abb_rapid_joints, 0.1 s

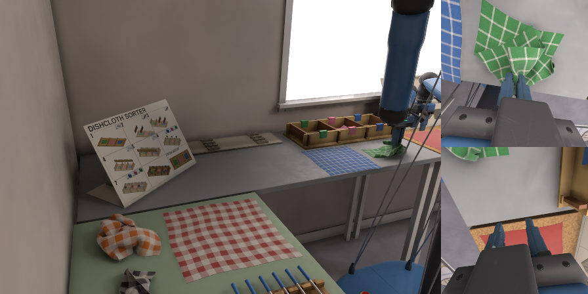R joints 15 -7 109 0 -103 -105, 383 -298 96, 0 1 -100, 100 0 0, 40. L joints -54 4 93 0 -97 54, 307 -95 74, 0 0 -100, 0 -100 0, 10. Torso joints 787. Base. Camera -765 1124 629, 87 -32 -38, -34 -94 0
T_ROB_R: MoveAbsJ [15.4,-6.5,109.2,0.3,-102.6,-105.4], vmax, fine, tool0;
T_ROB_R: g_MoveTo 40.2;
T_ROB_L: MoveAbsJ [-54.0,4.4,93.2,-0.2,-97.5,54.0], vmax, fine, tool0;
T_ROB_L: g_MoveTo 9.6;
Set_torso [787.0];
Set_base [0.0,0.0,0.0];

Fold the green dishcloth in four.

T_ROB_L: MoveAbsJ [-55.1,2.6,92.4,-0.1,-94.9,55.1], vmax, fine, tool0;
T_ROB_L: g_MoveTo 0.5;
Set_base [0.0,-0.2,0.0];
